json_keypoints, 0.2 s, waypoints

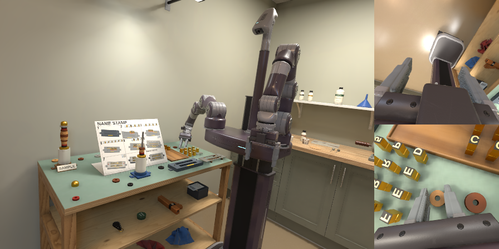R -66 -582 879, 55 32 -77, 50 -87 0, 30. L 273 231 1103, -1 0 -100, 20 -98 0, 94. Base. Camera 1058 599 1363, -69 -70 -18, -72 68 10
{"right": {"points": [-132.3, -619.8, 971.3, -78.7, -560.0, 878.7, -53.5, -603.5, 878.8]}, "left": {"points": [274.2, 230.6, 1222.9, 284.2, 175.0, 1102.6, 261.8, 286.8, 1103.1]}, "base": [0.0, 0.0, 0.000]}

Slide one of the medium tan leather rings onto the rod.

{"right": {"points": [-128.8, -618.9, 987.0, -67.6, -571.8, 894.7, -57.5, -589.1, 894.7]}, "left": {"points": [274.3, 230.7, 1222.9, 284.2, 175.0, 1102.7, 261.8, 286.8, 1103.1]}}
